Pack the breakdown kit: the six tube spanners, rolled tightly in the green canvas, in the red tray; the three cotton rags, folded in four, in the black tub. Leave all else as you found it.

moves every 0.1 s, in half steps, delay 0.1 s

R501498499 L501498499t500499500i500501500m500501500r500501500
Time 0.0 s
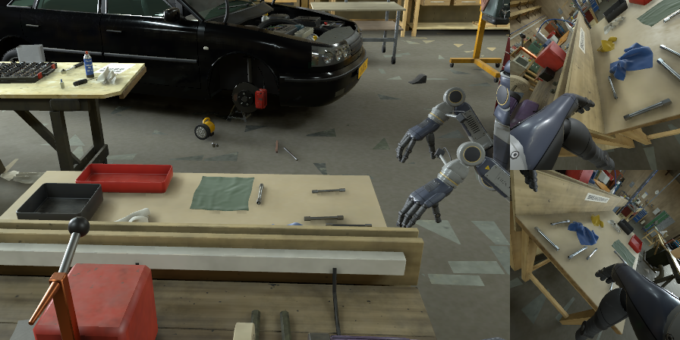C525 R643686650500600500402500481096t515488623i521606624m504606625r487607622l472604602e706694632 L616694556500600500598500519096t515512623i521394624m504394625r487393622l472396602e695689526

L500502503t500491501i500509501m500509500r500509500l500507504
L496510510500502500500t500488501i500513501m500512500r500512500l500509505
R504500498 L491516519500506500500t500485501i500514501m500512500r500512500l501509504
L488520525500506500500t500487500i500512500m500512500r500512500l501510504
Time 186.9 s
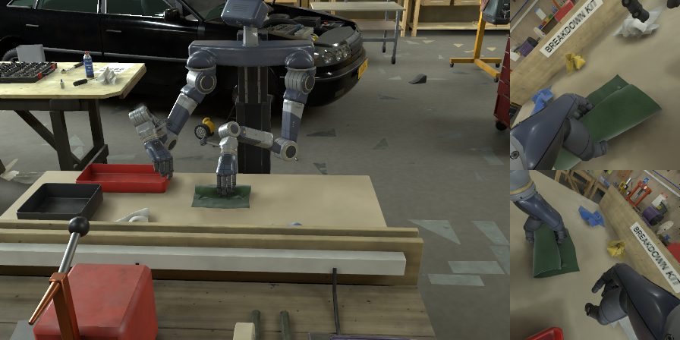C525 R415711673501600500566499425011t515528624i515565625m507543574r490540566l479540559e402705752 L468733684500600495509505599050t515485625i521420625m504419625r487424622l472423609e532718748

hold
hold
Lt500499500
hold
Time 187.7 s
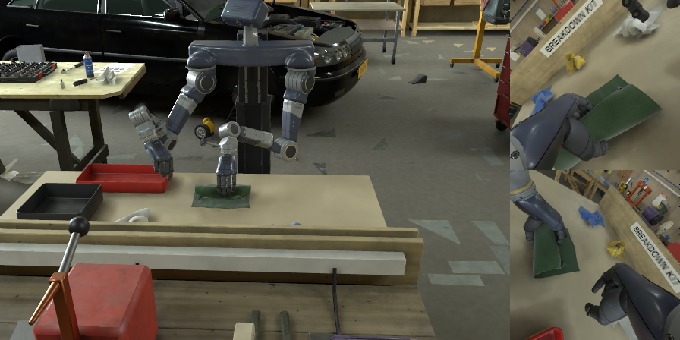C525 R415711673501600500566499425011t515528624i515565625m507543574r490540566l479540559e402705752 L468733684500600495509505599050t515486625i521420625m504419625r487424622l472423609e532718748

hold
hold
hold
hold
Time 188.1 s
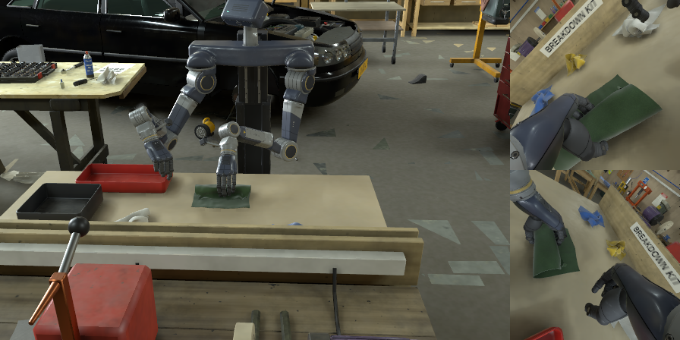C525 R415711673501600500566499425011t515528624i515565625m507543574r490540566l479540559e402705752 L468733684500600495509505599050t515486625i521420625m504419625r487424622l472423609e532718748

hold
hold
hold
hold
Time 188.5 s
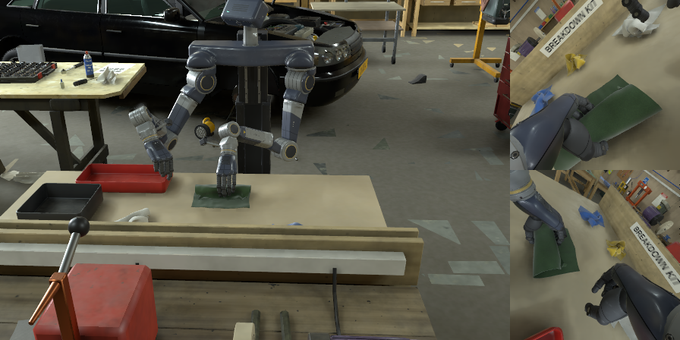C525 R415711673501600500566499425011t515528624i515565625m507543574r490540566l479540559e402705752 L468733684500600495509505599050t515486625i521420625m504419625r487424622l472423609e532718748

hold
hold
hold
hold
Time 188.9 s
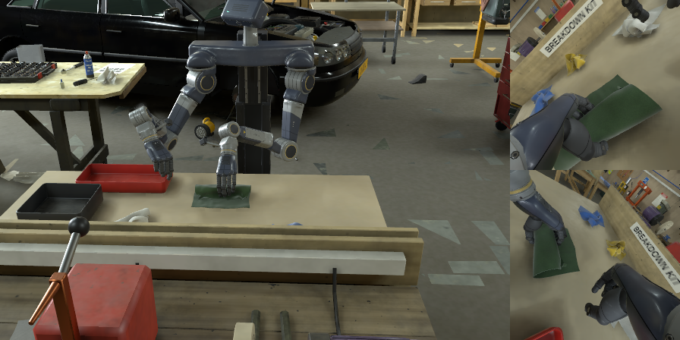C525 R415711673501600500566499425011t515528624i515565625m507543574r490540566l479540559e402705752 L468733684500600495509505599050t515486625i521420625m504419625r487424622l472423609e532718748

hold
hold
hold
hold
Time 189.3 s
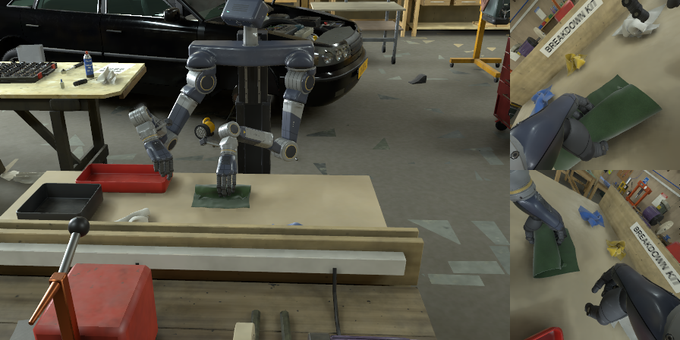C525 R415711673501600500566499425011t515528624i515565625m507543574r490540566l479540559e402705752 L468733684500600495509505599050t515486625i521420625m504419625r487424622l472423609e532718748

hold
hold
hold
hold
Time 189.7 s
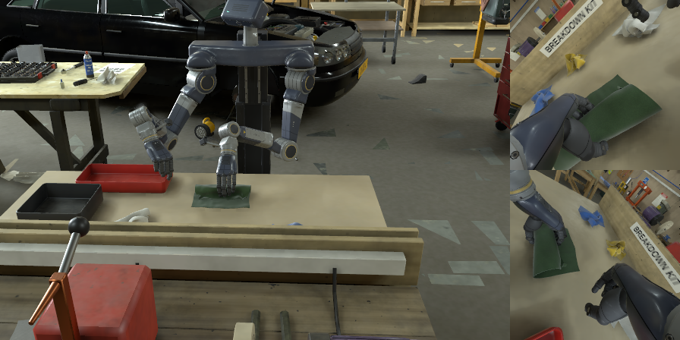C525 R415711673501600500566499425011t515528624i515565625m507543574r490540566l479540559e402705752 L468733684500600495509505599050t515486625i521420625m504419625r487424622l472423609e532718748

hold
hold
hold
hold
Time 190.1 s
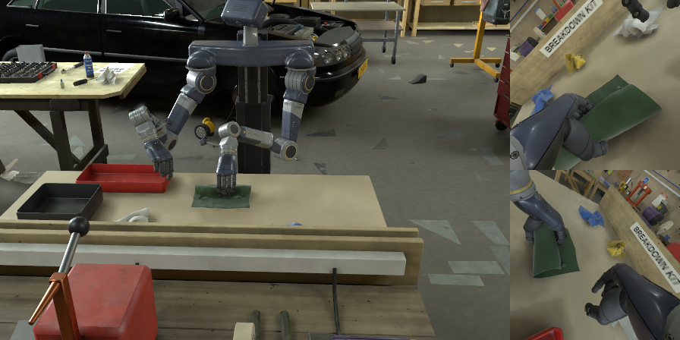C525 R415711673501600500566499425011t515528624i515565625m507543574r490540566l479540559e402705752 L468733684500600495509505599050t515486625i521420625m504419625r487424622l472423609e532718748

hold
hold
Lt500500499i499500500m500499500r500499500l500499500
Lt500504500i500496500m500496500r500493500l500494501
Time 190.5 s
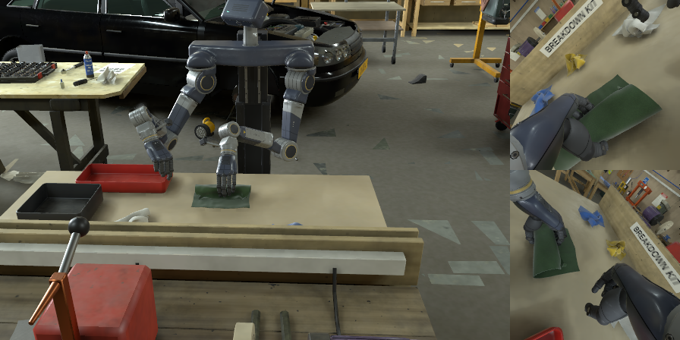C525 R415711673501600500566499425011t515528624i515565625m507543574r490540566l479540559e402705752 L468733684500600495509505599051t515486624i521420626m504419625r487424622l472423609e532718748

Lt500509500i500492500m500492500r500488500l500488500
Lt500509500i500492500m500492500r500488500l500488499
Lm500495500
hold
